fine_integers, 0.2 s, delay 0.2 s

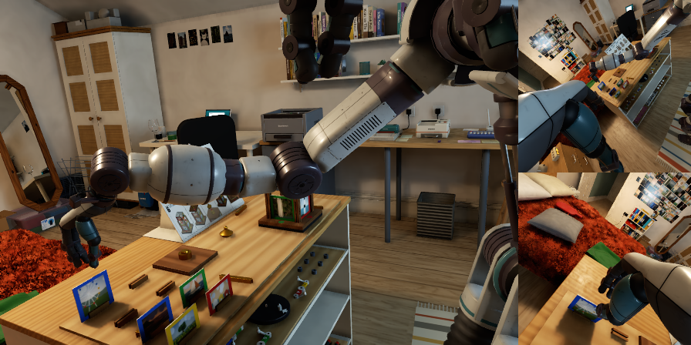R 884 -47 151, -1 0 -100, 94 -33 -1, 21, tips 22 37 153, 33 79 155, 9 79 154. L 248 455 571, 0 1 -100, -71 70 0, 119, tips 22 14 152, 30 -130 154, 6 -130 154. Base. Camera 294 758 568, 17 -95 -25, -98 -16 -8
88440,-4675,15080,-25538,-18128,91,2128,2163,3708,15271,3342,7896,15452,854,7855,15444,24752,45474,57103,-12097,28979,93,11900,2152,1365,15191,2990,-12964,15358,580,-13015,15447,0,0,0

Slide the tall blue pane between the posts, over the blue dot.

88682,-4308,13876,-25683,-18093,5,2147,2164,3657,15273,3341,7918,15453,852,7819,15404,24701,45411,57188,-12096,28967,65,11900,2152,1365,15190,2990,-12960,15360,580,-13011,15448,0,3,1
